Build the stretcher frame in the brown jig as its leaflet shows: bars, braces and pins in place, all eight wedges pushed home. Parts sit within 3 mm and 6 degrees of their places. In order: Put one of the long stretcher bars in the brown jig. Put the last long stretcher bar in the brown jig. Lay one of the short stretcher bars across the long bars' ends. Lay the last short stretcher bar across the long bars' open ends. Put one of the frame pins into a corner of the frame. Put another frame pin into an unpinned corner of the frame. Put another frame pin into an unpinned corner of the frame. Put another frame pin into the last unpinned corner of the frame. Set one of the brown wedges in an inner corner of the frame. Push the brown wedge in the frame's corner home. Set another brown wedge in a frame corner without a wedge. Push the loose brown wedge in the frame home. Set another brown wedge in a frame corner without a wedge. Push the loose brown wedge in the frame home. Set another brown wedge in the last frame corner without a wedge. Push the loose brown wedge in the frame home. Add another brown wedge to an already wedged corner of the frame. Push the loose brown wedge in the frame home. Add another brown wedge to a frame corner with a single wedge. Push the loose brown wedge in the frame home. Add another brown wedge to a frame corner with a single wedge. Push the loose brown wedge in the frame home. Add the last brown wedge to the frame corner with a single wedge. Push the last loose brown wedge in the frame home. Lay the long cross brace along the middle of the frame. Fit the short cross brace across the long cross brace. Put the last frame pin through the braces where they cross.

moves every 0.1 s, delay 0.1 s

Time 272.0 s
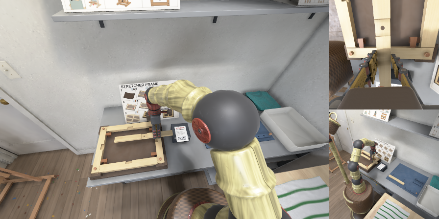C548 R481669351501599483486517598035e524547285

R450512490
R469517494
R487519497
R498512499
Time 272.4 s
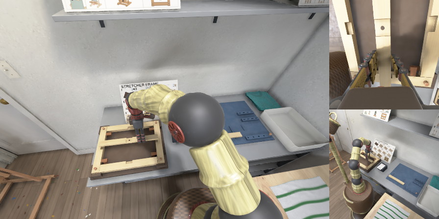C548 R464675347501598482485518597035e517551289

R501503500500500501500
hold
hold
hold
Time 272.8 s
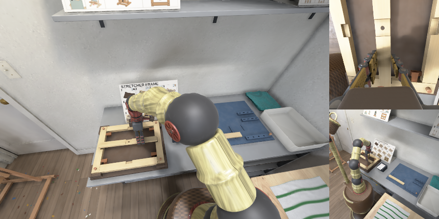C548 R463678347500598482485517597035e516552289

hold
hold
R502498499
hold
hold
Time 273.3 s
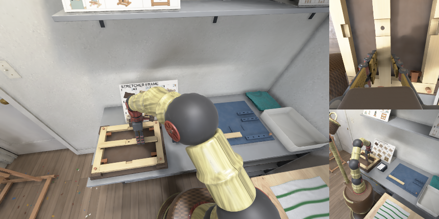C548 R464678347500598482485517597035e516552289

hold
R501501500
R501504500
R501504500
R502502499
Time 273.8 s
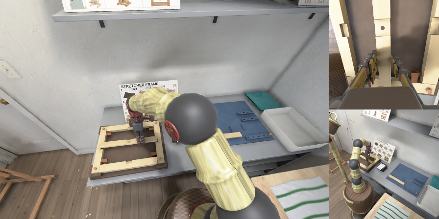C548 R464679347500598482485518597035e516553290

R503501499
R504499499
R503498499500500499500
hold
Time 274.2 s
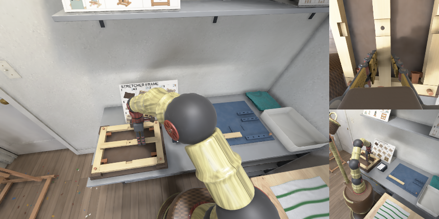C548 R465680347500598482485517597035e516553290

R501500499500500499500
R501500500501501499500
R501499501
R501498501
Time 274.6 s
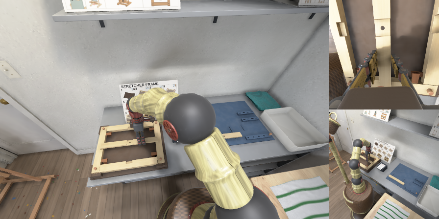C548 R465681348502598483486517598035e515553290

R501499500505500500500
R501500499509500501500
R501500497512500502500
R500501497511500502500
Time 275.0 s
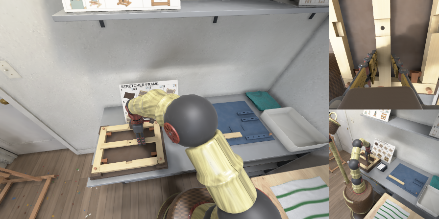C548 R465681348501600492486508599035e517551285

R500502497506500501500
R500502498
R500502499
R501501498
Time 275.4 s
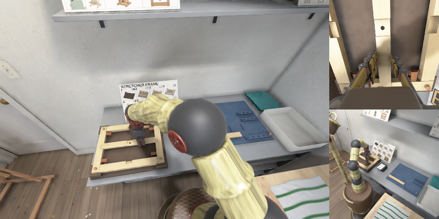C548 R464683347500600500486500599035e517550283

R501500498
hold
hold
R501499499500500500511
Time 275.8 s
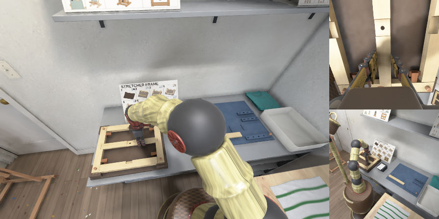C548 R464683347500600500486500599035e517550283

hold
hold
hold
hold
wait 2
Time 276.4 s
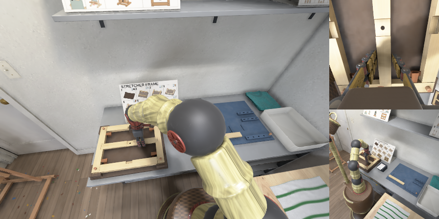C548 R464684347500600500486500599046e517550283

hold
R501490499
R501477499
R508466500
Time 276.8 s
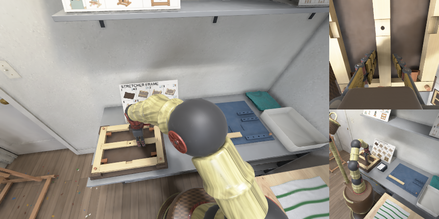C548 R464680347500600500486500599046e519549281

R519462501
R534463503
R548465505
R557469506
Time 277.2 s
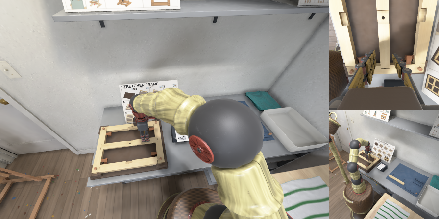C548 R475666348499600500486500599046e526543276

R562476506
R564484506
R565488506e520498488
R566492506
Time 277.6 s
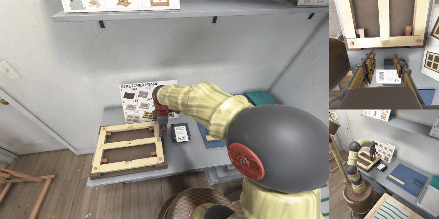C548 R500657351498600500486500599046e538538268

R567494506500501498500
R567495507
R567498507
R568499507
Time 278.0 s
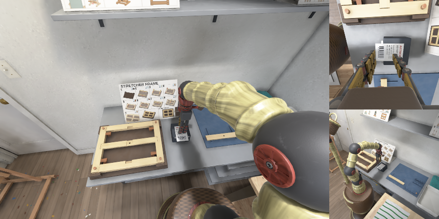C548 R532654355499600500486500599046e546537263

R568499506
R567500506
R567501506
R567503507
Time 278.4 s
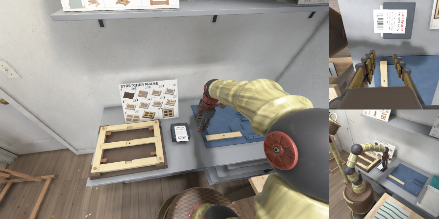C548 R561655358499600500486500599046e551537266

R567506506
R566511506
R565515506
R562522506
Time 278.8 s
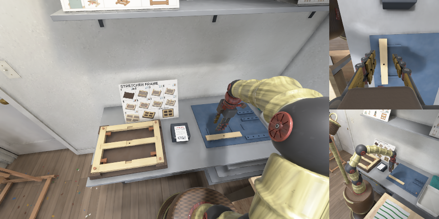C548 R589659361499600500486500599046e559540275

R559530505500501499500
R553536504
R545538503
R532534502
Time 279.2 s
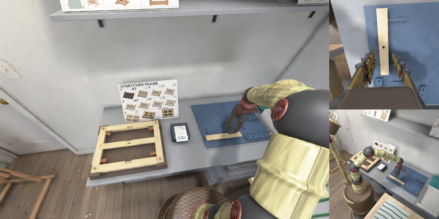C548 R611674363498600499487500599046e571547286

R516529500
R504519499
R500508499
hold
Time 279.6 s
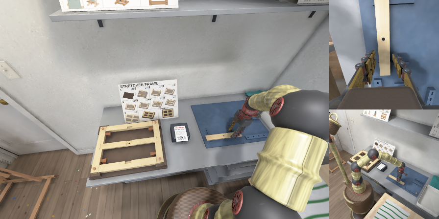C548 R615683363499600500487500599046e575551290

hold
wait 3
R498499500
hold
R498498499
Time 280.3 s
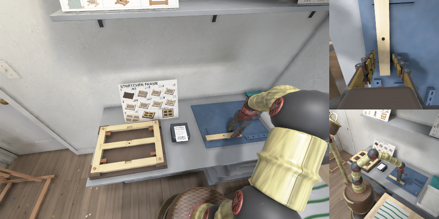C548 R615683363500600500487500599046e574551291

hold
hold
R499507498
R499516498
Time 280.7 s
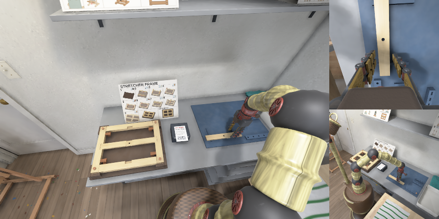C548 R615683363500600500487500599046e574551291

R499518498500500499500
R500513499
R499506499
R499501499
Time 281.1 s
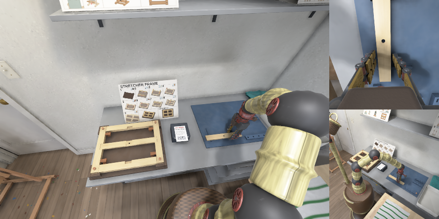C548 R615691363500600500487500599046e576554293

hold
hold
R499498499500500500460
R499498499500500500460
R499498499500500500460
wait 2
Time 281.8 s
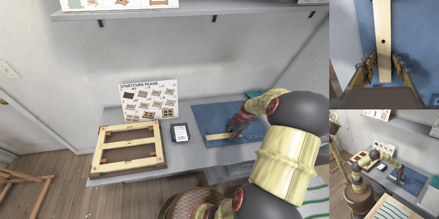C548 R615691363500600500487500599043e576554294

R500498499501500500460
R500498499501500500464
R499498499500500500500
hold
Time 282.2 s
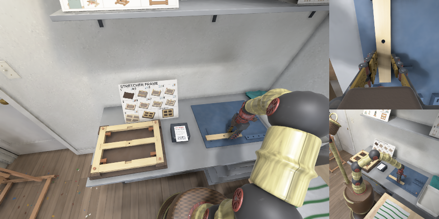C548 R615691363500600500487500599035e576554293

hold
hold
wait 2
R499483499
R499466499
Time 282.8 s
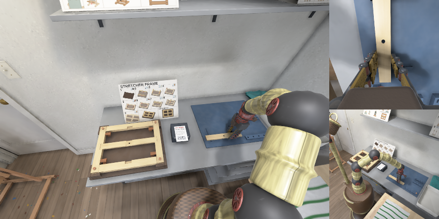C548 R615690363500600500487500599035e575553292

R499456499
R497456499
R489460499499497500500
R477466499499494500500
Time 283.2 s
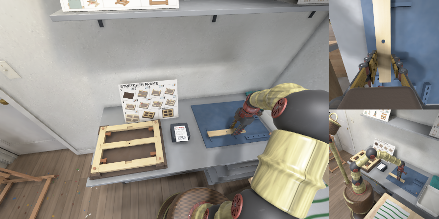C548 R614672363501600501487499599035e570546285

R458481498498489500500
R442493497498485500500
R434501496498483500500
R434500496498483501500
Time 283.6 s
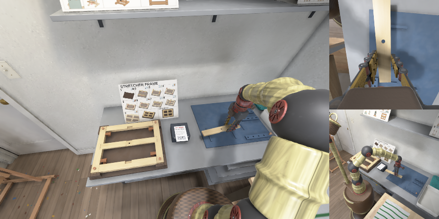C548 R595666362502600498469502595035e560542280

R435500496498483501500
R435500496498483501500
R435500496498483501500
R435499496498483501500
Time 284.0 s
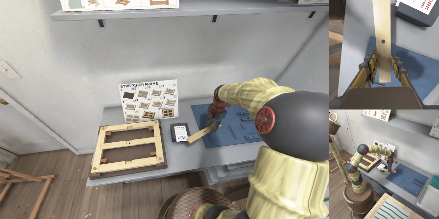C548 R570667361504600496448505586035e554541277

R435499496498483501500
R435499496498483501500
R435500496498483501500
R435500497499483501500
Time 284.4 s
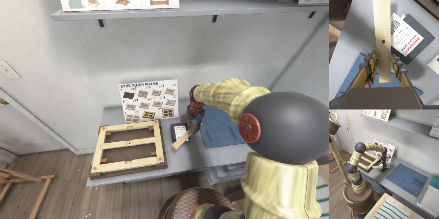C548 R538667359507600494426509567035e543541277

R436499497499483500500
R436499497498483500500
R436499497498483500500
R436500497499483501500
